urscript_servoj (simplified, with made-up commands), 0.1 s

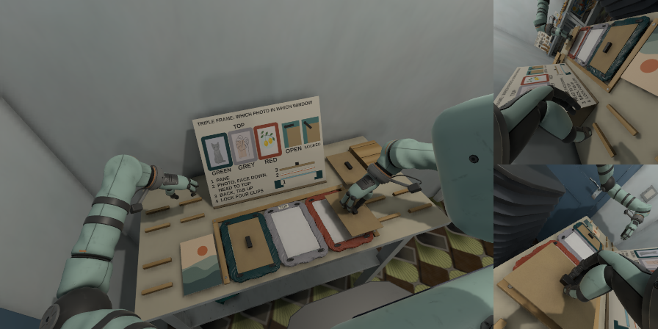R joints 45 70 -52 116 118 -63 -29, 381 -177 56, -4 4 -100, 1 100 4, 10, tips 13 27 105, 18 50 106, 3 50 105. L joints 46 59 -25 81 125 -92 -50, 549 303 115, 26 0 -97, 1 100 0, 34, tips 13 -16 104, 18 -63 105, 3 -63 105. Torso joints 249. Base. Camera 82 198 659, 69 -14 -71, -27 -96 -7
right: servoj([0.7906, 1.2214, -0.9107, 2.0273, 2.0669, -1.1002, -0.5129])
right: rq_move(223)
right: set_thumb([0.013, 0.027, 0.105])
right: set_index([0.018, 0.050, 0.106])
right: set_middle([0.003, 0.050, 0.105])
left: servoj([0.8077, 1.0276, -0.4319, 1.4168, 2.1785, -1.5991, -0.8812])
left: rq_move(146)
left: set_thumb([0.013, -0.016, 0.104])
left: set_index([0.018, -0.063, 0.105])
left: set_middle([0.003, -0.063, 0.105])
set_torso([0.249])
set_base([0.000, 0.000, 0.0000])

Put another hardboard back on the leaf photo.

right: servoj([0.8659, 1.0942, -0.9678, 2.0293, 1.9490, -1.0823, -0.3600])
right: rq_move(255)
right: set_thumb([0.014, 0.035, 0.102])
right: set_index([0.018, 0.044, 0.104])
right: set_middle([0.003, 0.047, 0.104])
left: servoj([0.8071, 1.0275, -0.4313, 1.4165, 2.1793, -1.5990, -0.8823])
left: set_index([0.018, -0.062, 0.105])
left: set_middle([0.003, -0.062, 0.105])
set_base([0.000, 0.000, -0.0003])
